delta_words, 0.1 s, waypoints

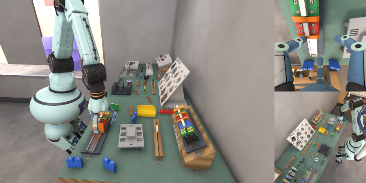R -162 420 501, 1 100 -2, 82 -2 -57, 78, tips 0 -46 147, 41 24 147, -41 24 147. Base. Camera 1328, 1 44 90, 100 -1 0

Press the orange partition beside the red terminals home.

R right 3 up 8 away 1 tipnear 2 ccw 1 tipright 3 open 5t500493503i499500500m499501500 B500500500
